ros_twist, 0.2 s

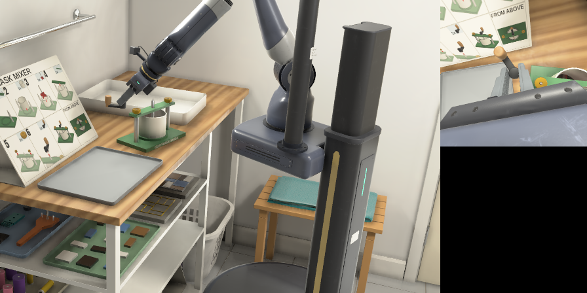R 455 347 171, 58 30 -76, 46 -89 0, 20. Base. Camera -926 1540 769, 59 -72 -38, -76 -65 7

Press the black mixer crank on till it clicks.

twist: {linear: {x: 0.043, y: -0.190, z: 0.041}, angular: {x: 0.01, y: 0.07, z: -1.09}}
gripper: {position: 0.000}
cmd_vel: {linear: {x: 0.000, y: 0.000}, angular: {z: 0.00}}
